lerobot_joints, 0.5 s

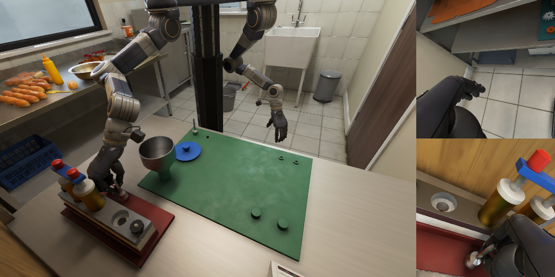R joints 62 65 -84 75 30 -71 78, 573 -449 880, 11 6 -99, 54 -84 1, 0, tips 9 46 120, 17 51 125, 7 44 70, -10 41 62, -22 40 56. L joints 17 -34 14 101 26 -48 -42, 215 285 653, -20 0 -98, -98 0 20, 96, tips 15 12 123, 21 -106 124, 4 -106 125, -13 -107 122, -28 -104 102. Torso joints 590. Base. Camera 963 -253 1321, -76 16 -63, 25 97 -6
{"right_j1.pos": 61.7, "right_j2.pos": 64.6, "right_j3.pos": -84.2, "right_j4.pos": 75.2, "right_j5.pos": 29.6, "right_j6.pos": -71.5, "right_j7.pos": 77.9, "right_grip.pos": 0, "right_thumb_x.pos": 9.4, "right_thumb_y.pos": 45.8, "right_thumb_z.pos": 119.8, "right_index_x.pos": 16.9, "right_index_y.pos": 51.5, "right_index_z.pos": 124.9, "right_middle_x.pos": 6.5, "right_middle_y.pos": 43.6, "right_middle_z.pos": 70.4, "right_ring_x.pos": -9.9, "right_ring_y.pos": 41.2, "right_ring_z.pos": 62.5, "right_little_x.pos": -21.7, "right_little_y.pos": 39.7, "right_little_z.pos": 56.3, "left_j1.pos": 17.4, "left_j2.pos": -34.4, "left_j3.pos": 13.9, "left_j4.pos": 101.2, "left_j5.pos": 26.0, "left_j6.pos": -47.6, "left_j7.pos": -41.6, "left_grip.pos": 100, "left_thumb_x.pos": 15.1, "left_thumb_y.pos": 12.0, "left_thumb_z.pos": 123.1, "left_index_x.pos": 21.1, "left_index_y.pos": -105.7, "left_index_z.pos": 124.2, "left_middle_x.pos": 4.0, "left_middle_y.pos": -106.2, "left_middle_z.pos": 125.3, "left_ring_x.pos": -12.5, "left_ring_y.pos": -106.9, "left_ring_z.pos": 121.5, "left_little_x.pos": -28.1, "left_little_y.pos": -104.4, "left_little_z.pos": 102.2, "t1.pos": 589.7, "forward.pos": 0.0, "left.pos": 0.0, "turn_left.pos": 0.0}

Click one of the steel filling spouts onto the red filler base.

{"right_j1.pos": 61.3, "right_j2.pos": 65.3, "right_j3.pos": -83.0, "right_j4.pos": 76.6, "right_j5.pos": 31.0, "right_j6.pos": -73.8, "right_j7.pos": 77.2, "right_grip.pos": 0, "right_thumb_x.pos": 15.5, "right_thumb_y.pos": 41.4, "right_thumb_z.pos": 122.5, "right_index_x.pos": 18.2, "right_index_y.pos": 45.5, "right_index_z.pos": 122.9, "right_middle_x.pos": 6.5, "right_middle_y.pos": 43.6, "right_middle_z.pos": 70.6, "right_ring_x.pos": -9.9, "right_ring_y.pos": 41.1, "right_ring_z.pos": 62.7, "right_little_x.pos": -20.7, "right_little_y.pos": 39.7, "right_little_z.pos": 57.3, "left_j1.pos": 17.4, "left_j2.pos": -34.4, "left_j3.pos": 14.0, "left_j4.pos": 101.4, "left_j5.pos": 26.1, "left_j6.pos": -47.8, "left_j7.pos": -41.6, "left_grip.pos": 100, "left_thumb_x.pos": 15.1, "left_thumb_y.pos": 12.0, "left_thumb_z.pos": 123.1, "left_index_x.pos": 21.1, "left_index_y.pos": -105.7, "left_index_z.pos": 124.2, "left_middle_x.pos": 4.0, "left_middle_y.pos": -106.2, "left_middle_z.pos": 125.3, "left_ring_x.pos": -12.5, "left_ring_y.pos": -106.9, "left_ring_z.pos": 121.5, "left_little_x.pos": -28.1, "left_little_y.pos": -104.4, "left_little_z.pos": 102.2, "t1.pos": 589.3, "forward.pos": 0.1, "left.pos": 0.1, "turn_left.pos": 0.0}
